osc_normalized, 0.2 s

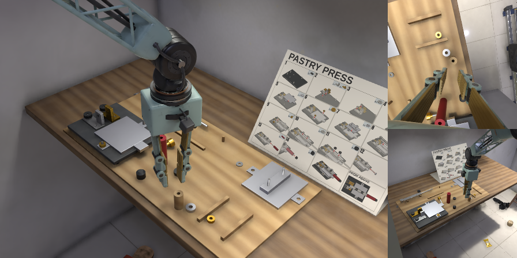R 918 -248 93, 0 2 -100, -92 39 1, 33. Base. Camera 382 -864 844, 56 57 -60, 71 -70 0

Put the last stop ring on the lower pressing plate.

[0.034, -0.322, -0.003, 0.002, -0.008, 0.268, 0.62, 0.000, 0.000, 0.000]
